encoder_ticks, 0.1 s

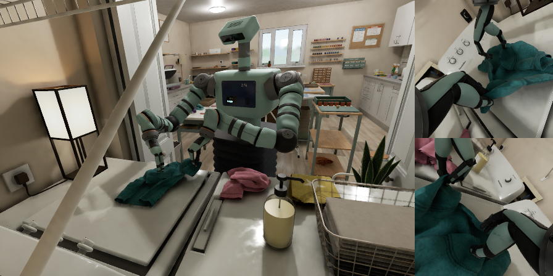R joints 44 24 -18 85 84 -98 5, 542 -121 85, 0 -1 -100, 54 84 -1, 39, tips 13 13 104, 18 65 105, 3 66 105. L joints 52 23 -56 110 57 -114 106, 447 -10 85, 5 -4 -100, -99 12 -6, 0, tips 13 -32 106, 19 -42 106, 5 -40 107. Torso joints 342. Base. Camera 1013 470 470, -76 -55 -35, -57 82 -6
2545,2326,1844,3019,3007,928,2102,39,13,13,104,18,65,105,3,66,105,2643,2307,1412,3300,2695,753,3256,0,13,-32,106,19,-42,106,5,-40,107,342,0,0,2048

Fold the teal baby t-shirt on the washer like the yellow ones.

2563,2321,1840,2999,3061,876,2049,39,13,13,104,18,65,105,3,66,105,2635,2307,1415,3315,2702,722,3284,0,16,-61,93,15,-25,98,4,-30,101,341,0,0,2048
